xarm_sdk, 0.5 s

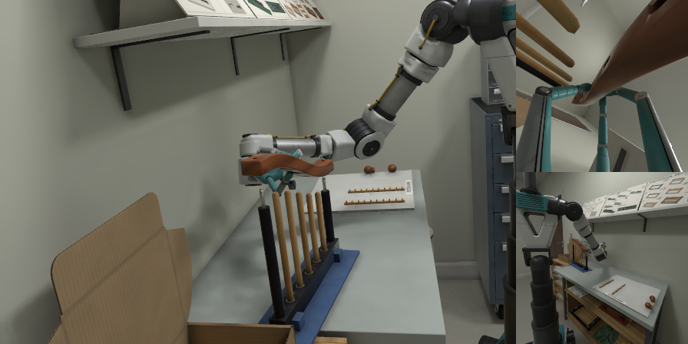R 578 -317 318, 41 87 29, -37 -13 92, 13, tips 0 -29 198, 4 3 197, -2 4 197. Base. Camera 1315 359 560, -66 -70 -25, -69 71 -14
arm.set_servo_cartesian([577.6, -316.7, 317.6, 72.6, 15.2, 150.0])
arm.set_gripper_position(64)
arm.move_thumb(0.0, -29.0, 197.7)
arm.move_index(4.4, 3.3, 197.4)
arm.move_middle(-2.3, 3.7, 197.2)
base.move(0.0, 0.0, 0.0)

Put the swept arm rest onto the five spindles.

arm.set_servo_cartesian([581.0, -314.7, 306.2, 72.1, 12.4, 151.5])
arm.set_gripper_position(175)
arm.move_thumb(0.0, 2.2, 187.7)
arm.move_index(-30.2, -17.1, 176.4)
arm.move_middle(31.4, -18.1, 175.5)
base.move(0.2, 0.0, 0.0)
